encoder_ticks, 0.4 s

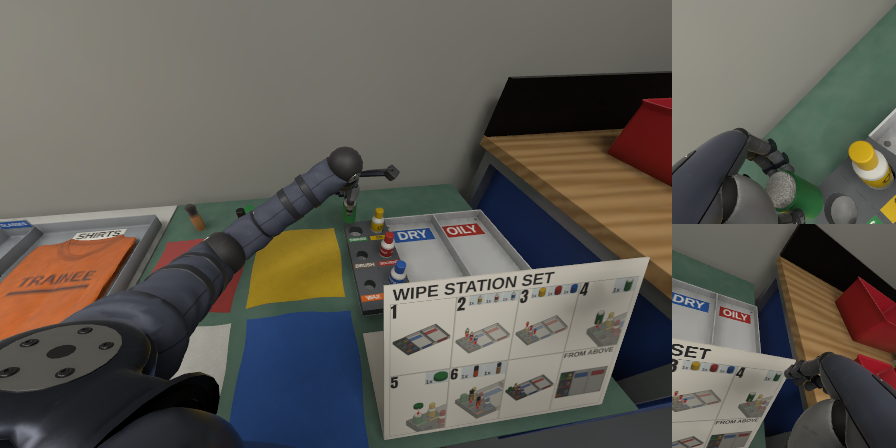R joints 110 78 -69 133 -89 96 -125, 390 -290 332, 0 0 -100, 100 0 0, 96, tips 15 -12 123, 21 106 124, 4 106 125, -13 107 122, -28 104 102. L joints 52 28 -40 94 23 -96 53, 637 217 115, 0 0 -100, -94 -35 0, 33, tips 15 -23 124, 24 -71 125, 5 -71 125, -10 -43 56, -22 -42 51. Torso joints 670. Base. Head 24 44. Camera 125 33 565, 66 29 -69, 41 -91 0
3302,2939,1260,3566,1030,3135,621,96,15,-12,123,21,106,124,4,106,125,-13,107,122,-28,104,102,2641,2372,1593,3116,2305,952,2646,33,15,-23,124,24,-71,125,5,-71,125,-10,-43,56,-22,-42,51,670,0,0,2048,2321,2548

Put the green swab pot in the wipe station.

3302,2939,1260,3567,1030,3134,621,96,15,-12,123,21,106,124,4,106,125,-13,107,122,-28,104,102,2627,2350,1562,3123,2287,956,2676,18,17,-44,118,22,-60,122,6,-61,122,-11,-43,55,-21,-41,51,670,0,0,2048,2320,2548
